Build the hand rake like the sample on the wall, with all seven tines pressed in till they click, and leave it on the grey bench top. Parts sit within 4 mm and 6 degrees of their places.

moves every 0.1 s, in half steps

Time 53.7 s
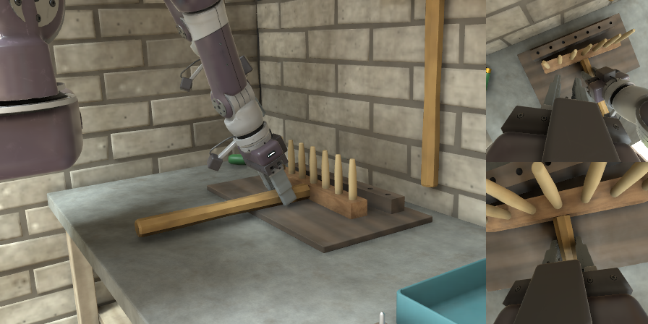C514 R515584505538591518544500410030e475473460 L507546528552585495490500400026e442441508

R501498497502500499490
R501494497502500499490
R500474496500500500490
R500450496
R504442482500504500500
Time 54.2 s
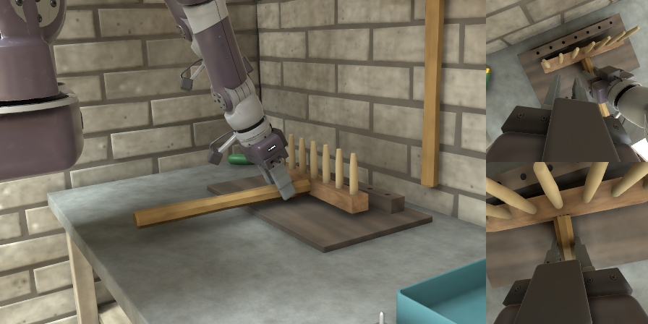C514 R515579505538591518544500410030e475469459 L507547528552585495490500401026e442441508

R509448463502510499500
R514462435502516499500
R516474411500522500500
R513486396498528501500
R507492390498532501500
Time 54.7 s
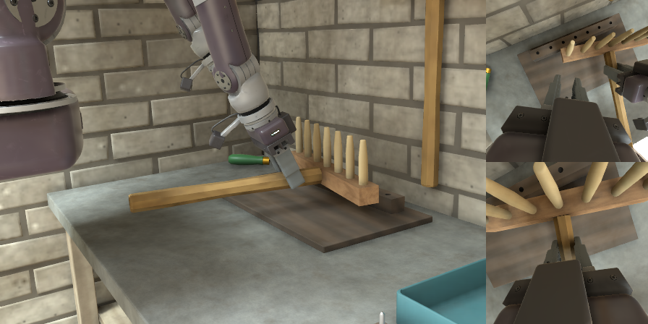C514 R519571488540591512528500404030e477458451 L507546528552585495490500401026e442441508

R501496392500536500500
R495500393500536500500
R492502392500536500500
R489504391498536501500
R483504392499536503500
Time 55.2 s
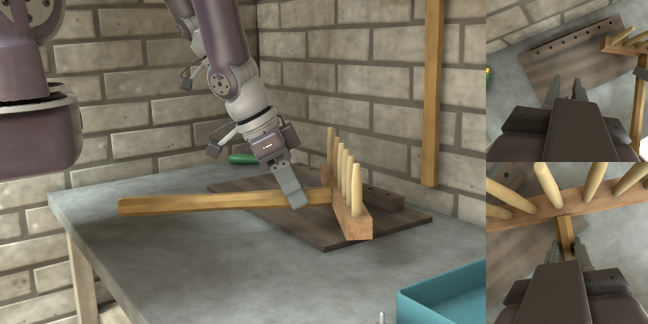C514 R519572460542591499496501400030e478455439 L507546528552585495490500401026e442441508

R480506394500536500500e523488480 Le502502499
R478508395500534500500e519492476
R474512397498534501500e501508456 Le504500503
R473516398498532501500e487518445 Le507498505
R471518404500530500500e486522446 Le507496505
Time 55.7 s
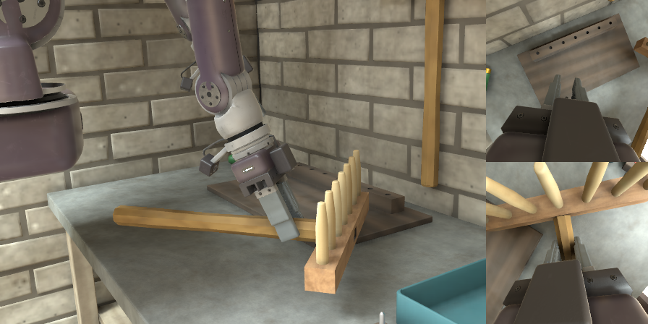C514 R513575432538591486465500406030e479455429 L507546528552585495490500401026e442440508

R474526425500522500500e488530458 Le505500504
R481530451500516500500e491534473 Le504498503
R489532476e494536485
R495530491e494534494 Le500504500
R497522499e496528497 Le501502502
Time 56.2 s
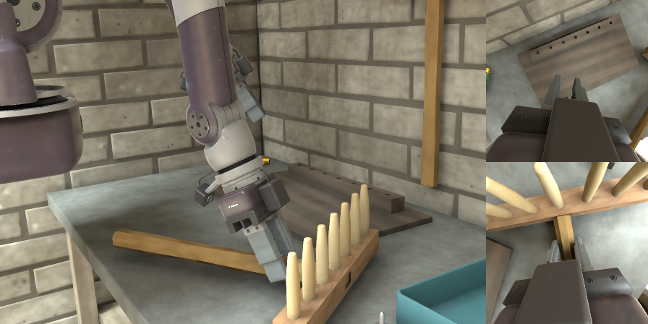C514 R510584421536591481453500411030e477464422 L507547528552585495490500400026e442440508

R497516499e497522499 Le504500503
R497508499500500500500e500510500
Re500502500
hold
hold
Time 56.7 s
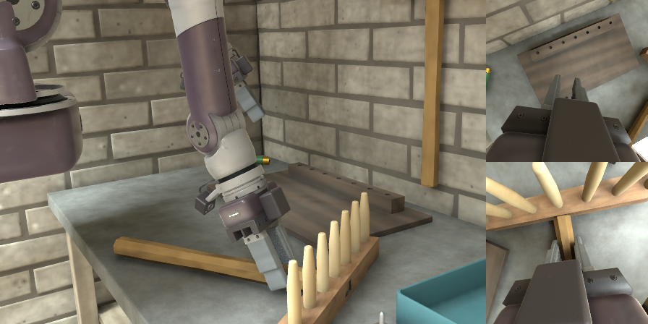C514 R510587421536591481453500411030e476466422 L507546528552585495490500401026e443440508

R497502499500500500520
hold
hold
hold
R499494498
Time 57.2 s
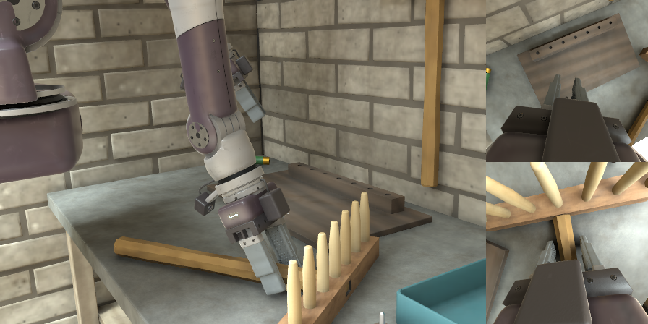C514 R510587421536591481453500411050e476467422 L507546528552585495490500401026e443440508

R496472500
R489448504e475456489
R473428513e453440485
R455418523
R440420532
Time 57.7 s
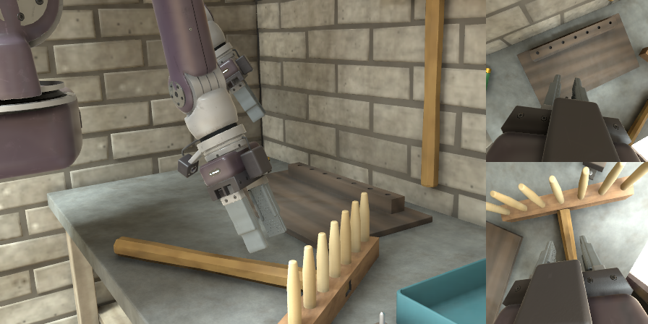C514 R503571425537591481454501411050e467454420 L507546528552585495490500401026e443440508

R433430536
R435444535
R445458529
R465478515
R486492503
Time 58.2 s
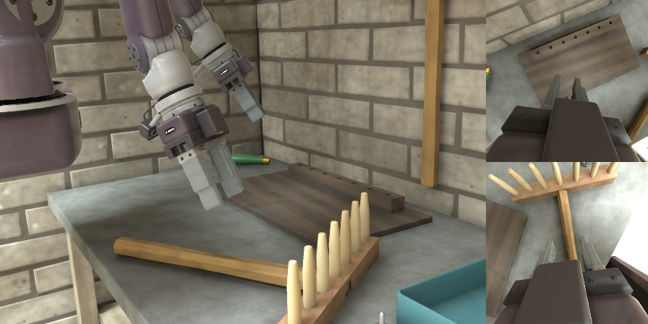C514 R490560431537591481454500411050e456442422 L507546528552585495490500401026e443440508

hold
hold
hold
hold
hold
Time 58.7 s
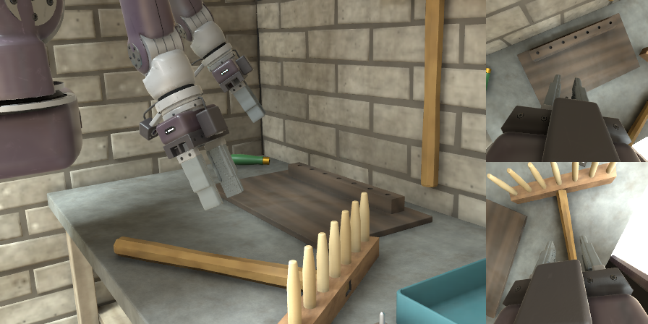C514 R490560431536591481453500411050e457441422 L507546528552585495490500401026e443440508

hold
hold
hold
hold
hold
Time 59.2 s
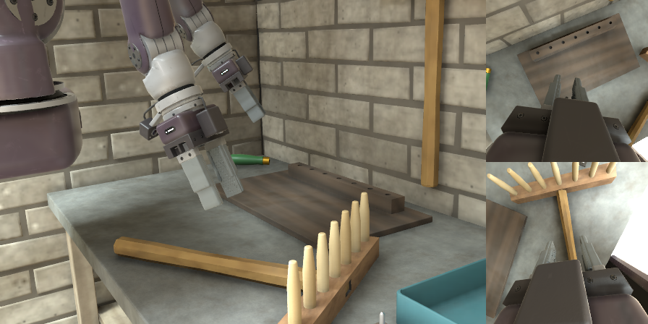C514 R490560431536591481453500411050e457441422 L507546528552585495490500401026e443440508

done
